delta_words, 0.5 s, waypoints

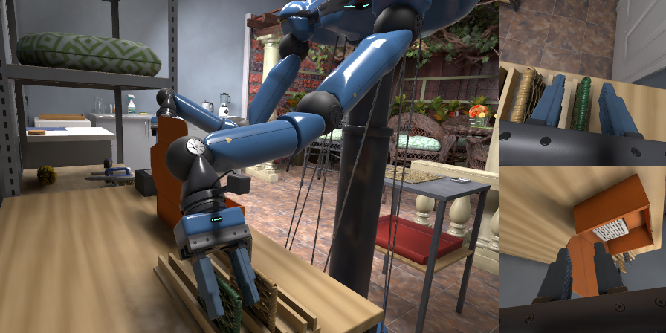R -269 166 998, 14 75 -64, 98 0 21, 30. L -9 259 366, 37 75 -55, -83 0 -56, 44. Base. Camera 346, 1 20 98, 100 -5 0

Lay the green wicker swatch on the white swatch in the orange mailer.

R right 0 L left 1 tipaway 0 close 37 B500500500
